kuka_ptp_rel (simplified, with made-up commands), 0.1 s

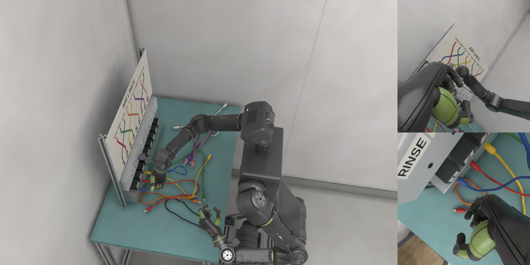R joints 68 11 -73 84 -119 76 -26, 524 107 131, 12 83 -54, 22 -55 -80, 17, tips 17 24 107, 17 69 108, 6 44 74, -10 40 66, -21 39 59. L joints -48 14 28 134 143 -62 -31, 210 182 249, 8 -99 9, -87 -11 -49, 17, tips 17 -25 106, 17 -69 108, 6 -44 75, -10 -40 66, -21 -39 59. Torso joints 455. Base. Camera 93 999 1746, 13 -63 -77, -98 -18 -2

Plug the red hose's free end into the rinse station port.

R: PTP_REL {A1 0.40, A2 -1.45, A3 -3.12, A4 -1.33, A5 -3.03, A6 -0.03, A7 -1.90}
R: GRIP(17.5)
L: GRIP(17.0)
